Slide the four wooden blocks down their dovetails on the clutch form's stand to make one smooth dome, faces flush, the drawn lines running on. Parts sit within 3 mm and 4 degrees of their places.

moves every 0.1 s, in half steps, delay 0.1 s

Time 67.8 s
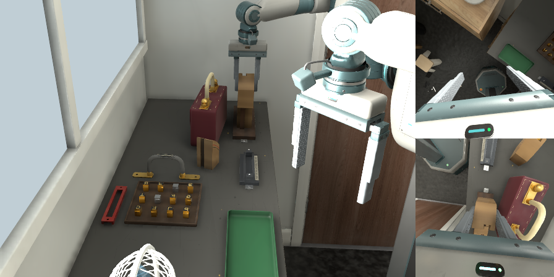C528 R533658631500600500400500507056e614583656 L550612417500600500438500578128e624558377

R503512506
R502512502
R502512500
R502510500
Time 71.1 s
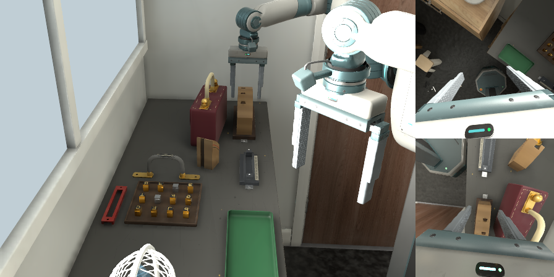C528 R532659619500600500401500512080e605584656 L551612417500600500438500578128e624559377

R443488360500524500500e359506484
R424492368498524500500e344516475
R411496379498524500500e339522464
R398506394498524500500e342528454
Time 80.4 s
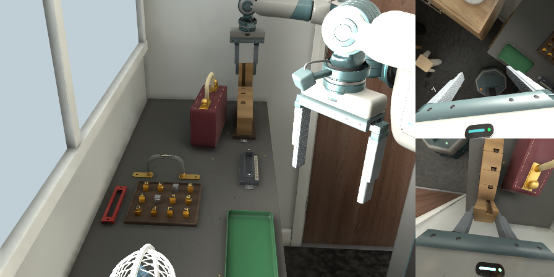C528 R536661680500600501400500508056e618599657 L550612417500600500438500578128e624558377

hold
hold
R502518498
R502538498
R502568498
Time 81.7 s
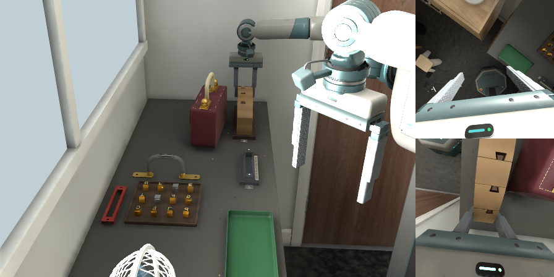C528 R536685680500600500400500507056e618610657 L550612417500600500438500578128e624558377

hold
R502502498500500500524
R502498498
R502482500
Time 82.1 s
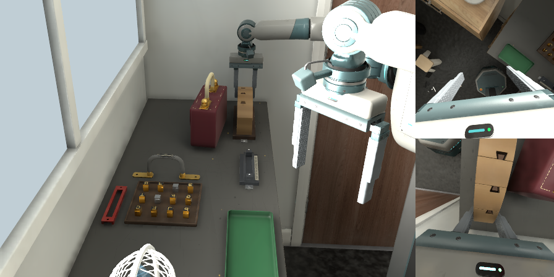C528 R536685679500600500400500507080e618610657 L550612417500600500438500578128e624559377

R504456500
R504420500
R502388498
R502366498e500438504
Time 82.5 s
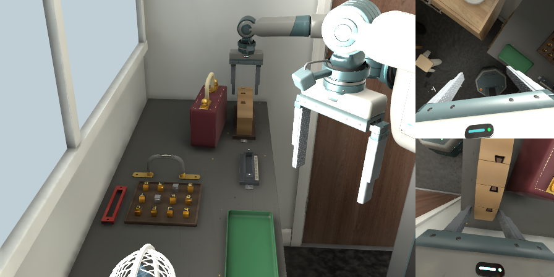C528 R536677679500600500400500507080e618605657 L550612417500600500438500578128e624558377

R502362498e500440500
R502382498
R502412500
R502448500
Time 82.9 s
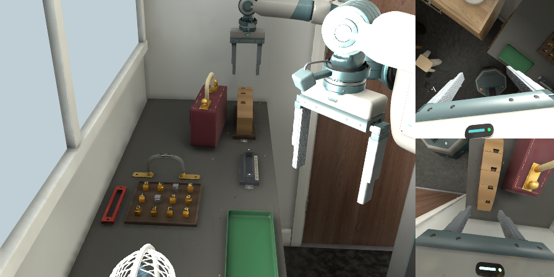C528 R536656679500600500400500507080e618596657 L550612417500600500438500578128e624559377

hold
hold
R502500498
hold
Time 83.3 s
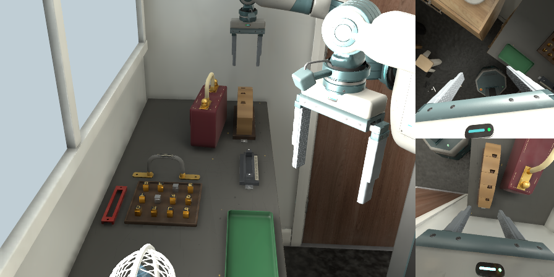C528 R536651679500600500400500507080e618594657 L550612417500600500438500578128e624559377

hold
hold
hold
hold
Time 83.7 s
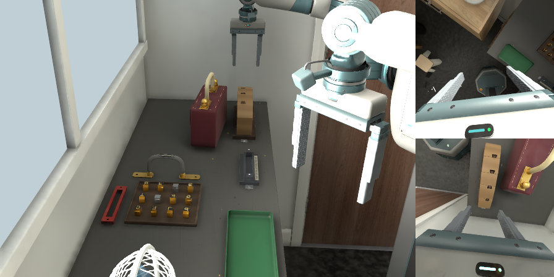C528 R536651679500600500400500507080e618594657 L550612417500600500438500578128e624559377

hold
hold
hold
hold
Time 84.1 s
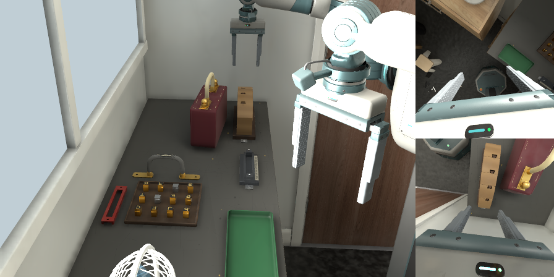C528 R536651679500600500400500507080e618594657 L550612417500600500438500578128e624559377

done
